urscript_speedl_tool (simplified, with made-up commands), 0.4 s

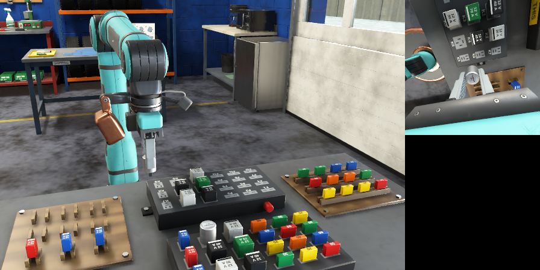R -121 349 757, -1 100 0, 30 0 -95, 28. Camera 460, 0 36 93, 100 0 0

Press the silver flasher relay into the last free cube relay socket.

speedl(in_tool([0.115, -0.033, 0.070, 0.00, 0.00, 0.00]), a=5)
rq_move(255)
